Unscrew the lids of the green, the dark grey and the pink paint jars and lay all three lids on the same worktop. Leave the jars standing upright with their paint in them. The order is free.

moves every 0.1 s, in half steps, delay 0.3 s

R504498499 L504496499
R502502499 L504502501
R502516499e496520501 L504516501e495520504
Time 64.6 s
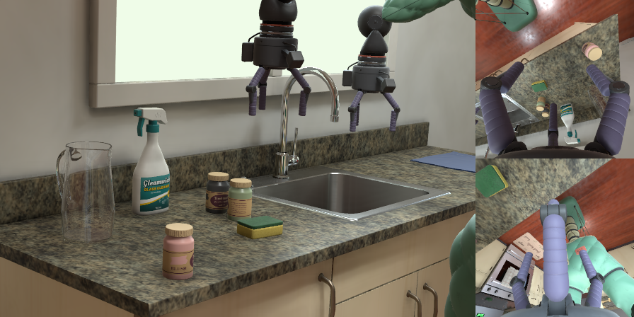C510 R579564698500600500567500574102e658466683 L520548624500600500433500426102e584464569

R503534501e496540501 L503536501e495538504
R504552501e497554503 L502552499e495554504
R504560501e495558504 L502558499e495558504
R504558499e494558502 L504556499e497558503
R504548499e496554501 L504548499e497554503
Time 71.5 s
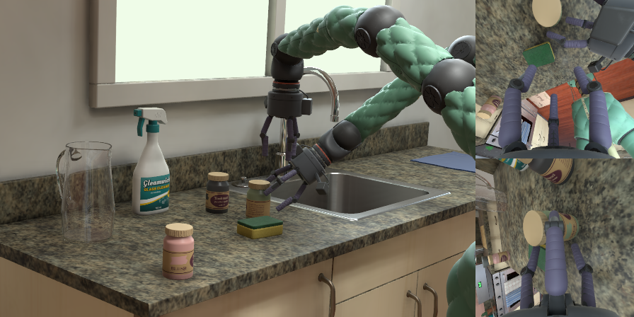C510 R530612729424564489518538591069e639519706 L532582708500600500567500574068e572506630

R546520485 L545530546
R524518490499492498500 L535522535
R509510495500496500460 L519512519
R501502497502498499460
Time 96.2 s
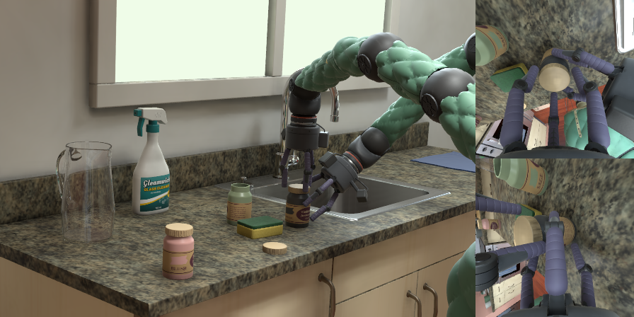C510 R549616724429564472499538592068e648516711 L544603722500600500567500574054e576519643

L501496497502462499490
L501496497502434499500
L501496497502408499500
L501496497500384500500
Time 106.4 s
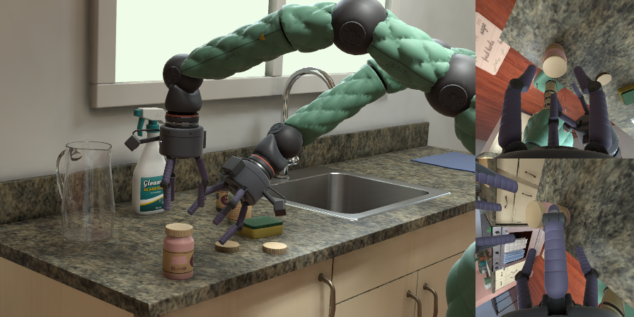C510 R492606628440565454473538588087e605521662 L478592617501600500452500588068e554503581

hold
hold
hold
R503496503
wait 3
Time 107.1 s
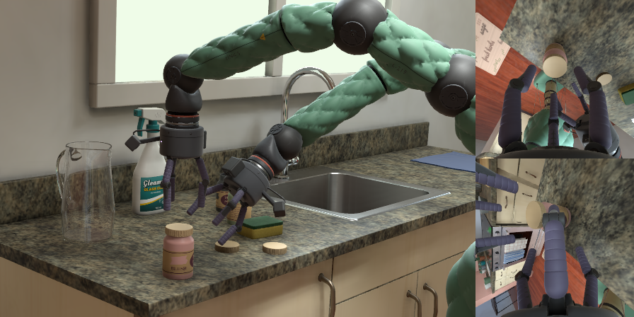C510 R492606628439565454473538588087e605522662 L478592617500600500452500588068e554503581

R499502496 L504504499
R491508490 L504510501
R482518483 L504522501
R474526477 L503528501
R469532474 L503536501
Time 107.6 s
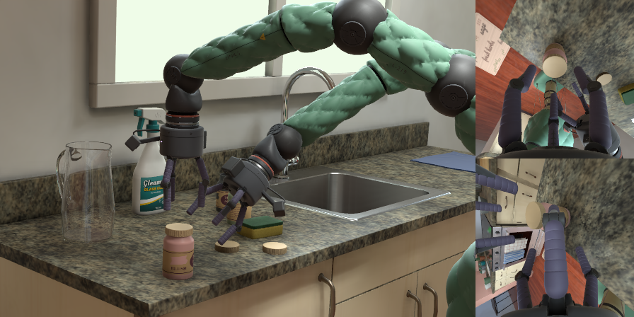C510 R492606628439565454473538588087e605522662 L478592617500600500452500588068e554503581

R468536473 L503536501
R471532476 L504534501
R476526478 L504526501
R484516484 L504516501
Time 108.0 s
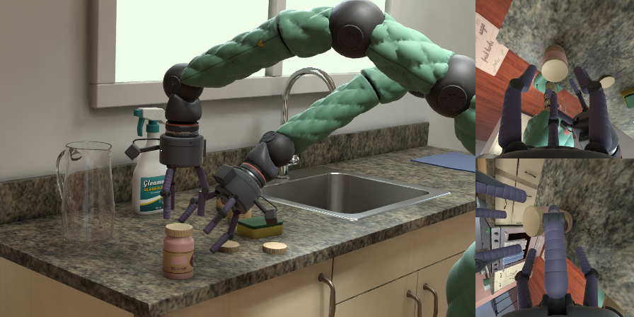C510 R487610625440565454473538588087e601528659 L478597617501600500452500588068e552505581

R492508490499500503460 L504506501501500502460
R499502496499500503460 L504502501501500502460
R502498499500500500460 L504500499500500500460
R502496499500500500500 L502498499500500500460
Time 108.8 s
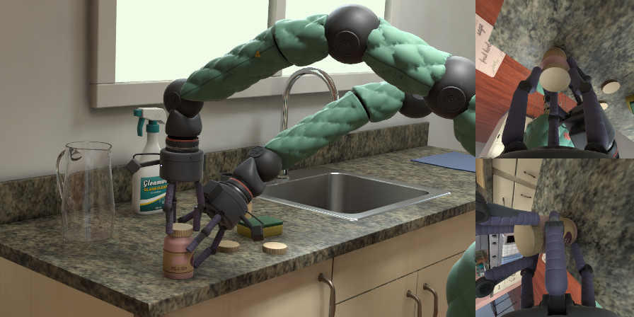C510 R482616620439565453473538588069e597538655 L478603617500600500452500588052e551507582

L504498501500496500500
L504498501500482500500
L504498501500462500500
L503498501500432500500
L503498501500404500500
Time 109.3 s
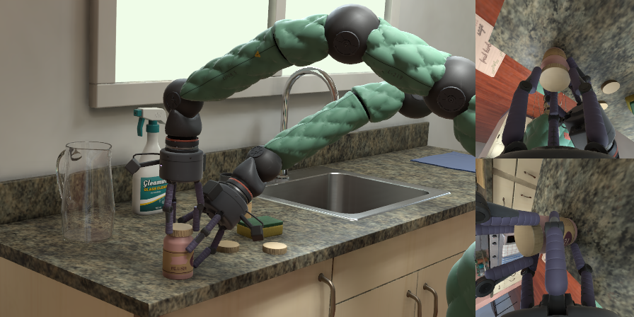C510 R481616620439565453473538588068e597538655 L478603617500600500452500588051e551507582

L503498501500380500500
L503498501500366500500
L503498501500358500500
L503498501500358500500
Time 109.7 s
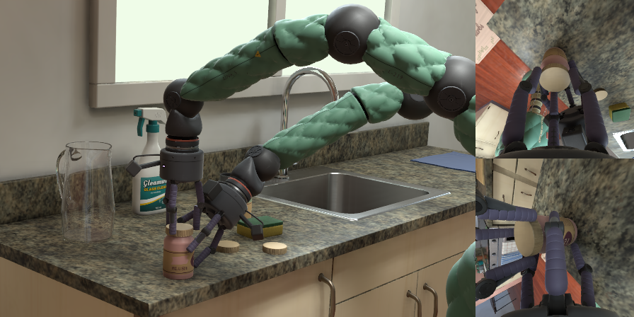C510 R482616620441565452471538588068e597538656 L478603617500600500429500570051e551507582

L503498501500358500500
L503498501500358500500
L503498501500358500500
L503498501500358500500
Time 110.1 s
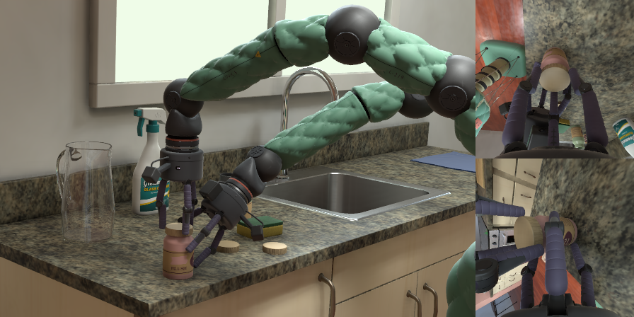C510 R481616620440565453473538588068e597538655 L478603617500600500400500498051e551507582

L503498501500358500500
L503498501500358500500
L503498501500358500500
L502498499500358500500
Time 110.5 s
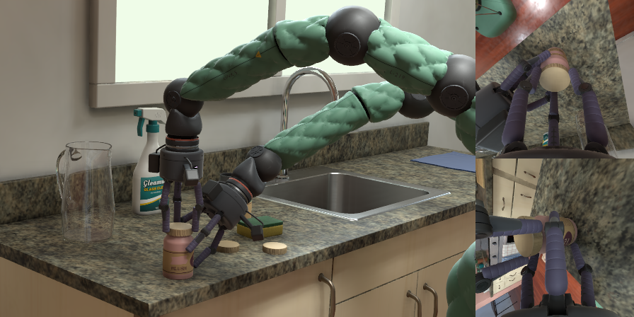C510 R481616620440565453473538588068e597538655 L478603617500600500434500425051e551508582

L502498499500358500500
L502498499500358500500
L502498499501358502500
L502498499501356502500
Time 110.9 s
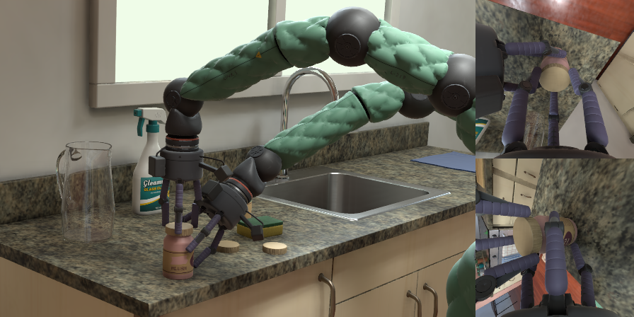C510 R481616620440565453473538588068e597538655 L478603617500600500500500400051e552508582

L502498499501356502500e494500500
L502496499500358500500
L502498499500358500500
L503498501500360500500
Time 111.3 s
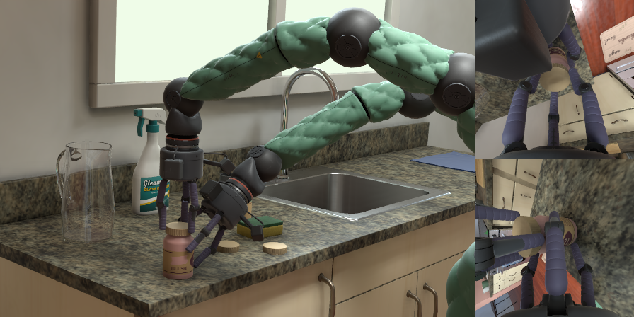C510 R481616620440565453473538588068e597538655 L478602617500600500574500433051e552508582

L504498499501374502500
L504496499501394502500
L504492499500418500500
L503490501500440500500
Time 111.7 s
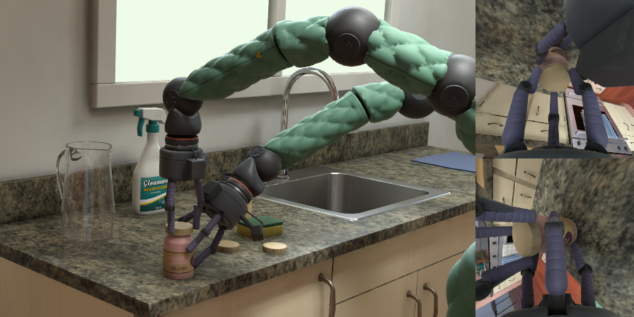C510 R481616620440565453473538588068e597538655 L478602617501600500598500520051e552508582

L503488501500464500500
hold
hold
hold
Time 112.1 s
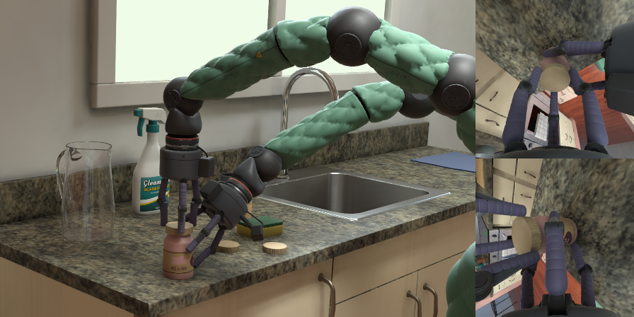C510 R481616620440565453473538588068e597538655 L478602617500600500576500565051e552508582

hold
L502478506
L497464518
L488454546
R504496499 L479462578
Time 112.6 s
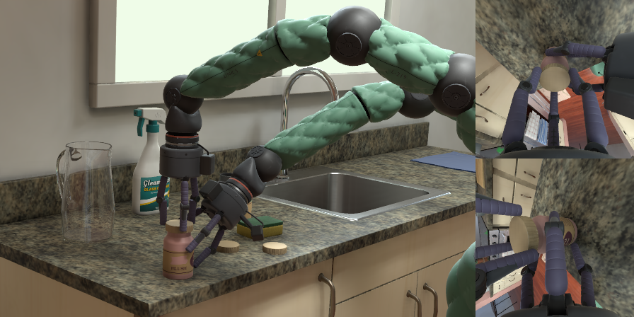C510 R481616620440565453473538588068e597538655 L478601617500600500569500573051e552508582

L468480609
L462502628
L466540621
L471578600
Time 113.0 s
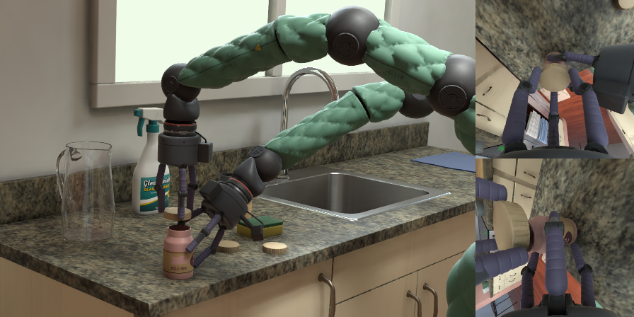C510 R481616620439565454473538588068e597538655 L477596622500600500569500573051e551508586

L484608562
L493620530
L501610508
L502590499501498502500
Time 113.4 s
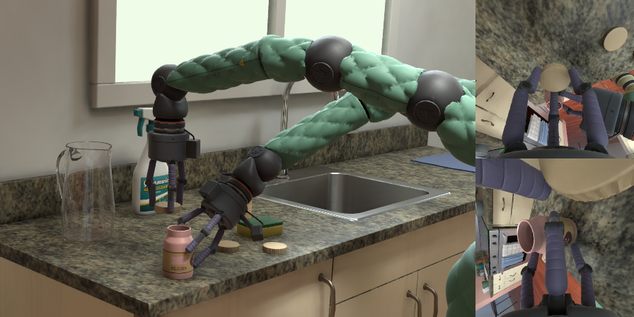C510 R481616620439565453473538588068e597538655 L469600644501600500569500573051e545523601

L504560499
R504496501500500500519 L504536499501500502517
hold
L504504499
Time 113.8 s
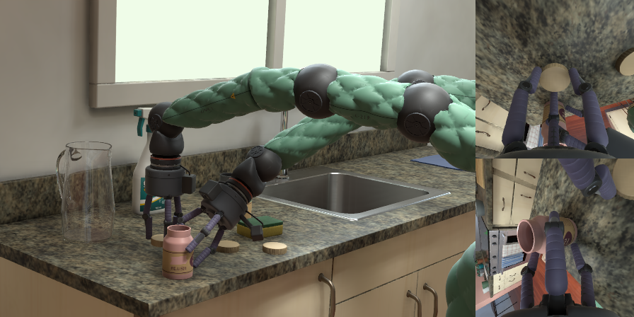C510 R481616620439565454473538588068e597537655 L468620648501600500569500573051e542534605

hold
hold
hold
hold
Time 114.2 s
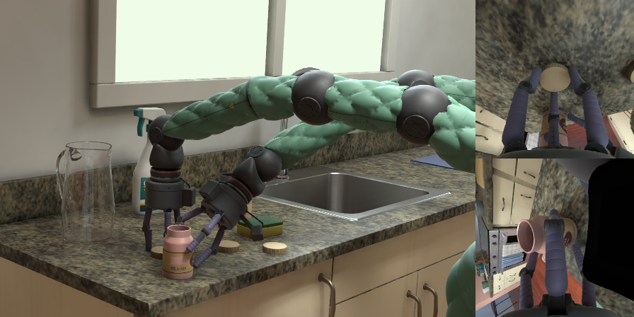C510 R481616620439565454473538588081e597537655 L468624648500600500569500573051e541536605

hold
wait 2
R506496498
hold
hold
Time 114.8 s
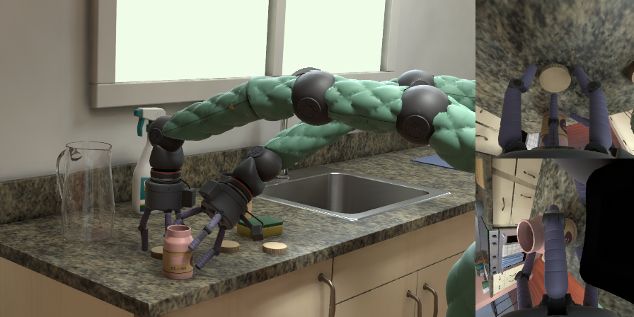C510 R481616620440565454473538588087e597537655 L468625648500600500569500573068e541537605

hold
R509490503 L504482501
R516484510 L504466501
R525474517 L504440501
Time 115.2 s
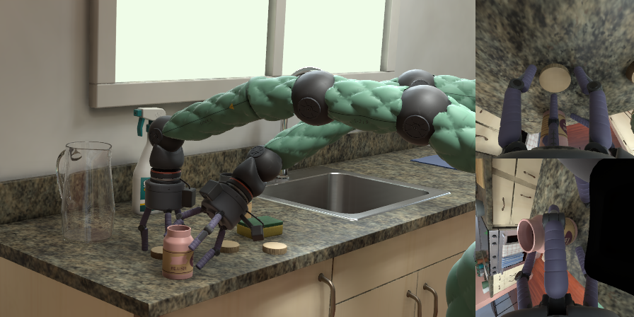C510 R482616620439565454473538588087e597537655 L468625648500600500569500573068e541537605

R532468521 L504422499
R538460526 L502404499
R542456531 L504396499
R544454532 L504388499
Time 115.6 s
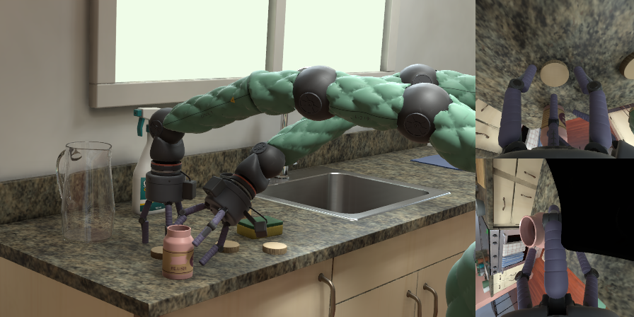C510 R484614622439565454473538588087e598535656 L468619648500600500569500573068e542534605

R544452532 L504388501
R543456528 L504394499
R538462526 L504408499
R530470520 L506428498
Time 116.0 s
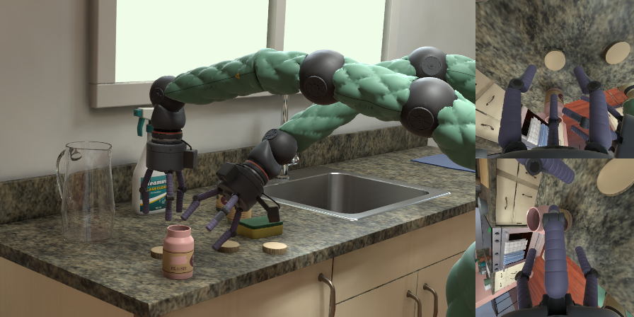C510 R490607627439564454473538588087e603525661 L468602648500600500569500573068e544527604

R522476516 L504446501
R516484510 L504468501
hold
hold
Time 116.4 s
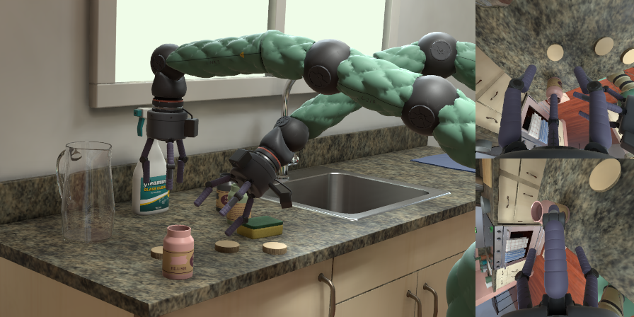C510 R495602631439564454473538588087e608518664 L468588648500600500569500573068e545522604

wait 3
L506496498
L508496498
hold
hold
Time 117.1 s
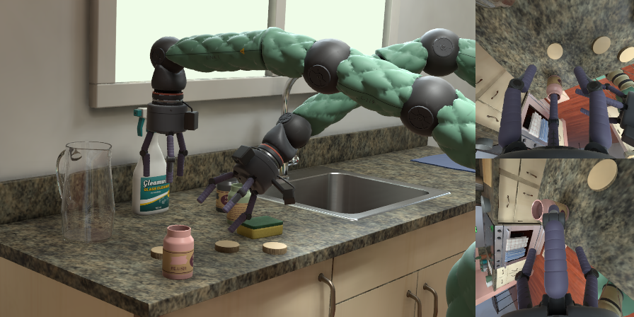C510 R497600632440565454473538588087e610516665 L468585648500600500569500573068e545522605

hold
hold
hold
L504496501
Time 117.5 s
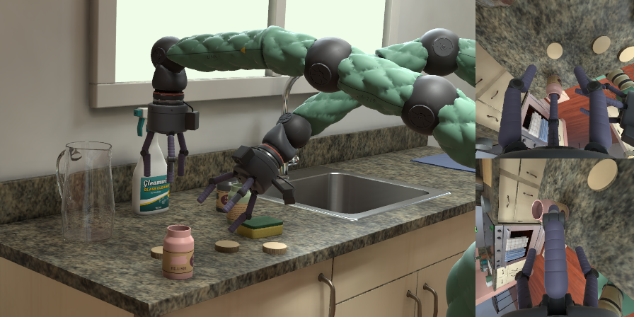C510 R497600632440565454473538588087e610516665 L468585648500600500569500573068e546521605

hold
hold
hold
hold
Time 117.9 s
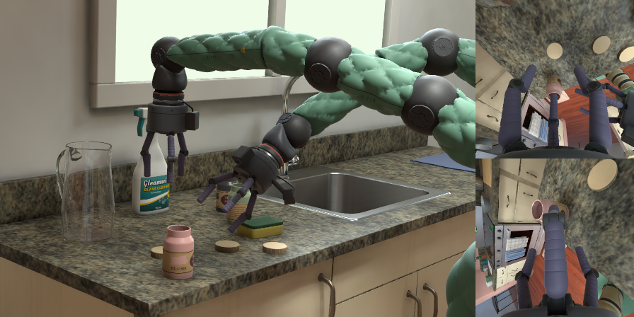C510 R497600632440565454473538588087e610516665 L468585648500600500569500573068e546521605

hold
hold
hold
hold
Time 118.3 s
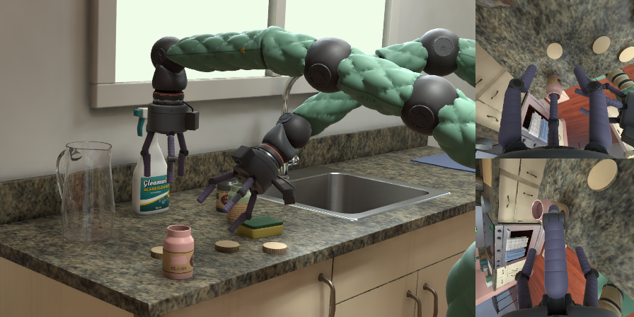C510 R497600632440565454473538588087e610516665 L468585648500600500569500573068e546522605

done
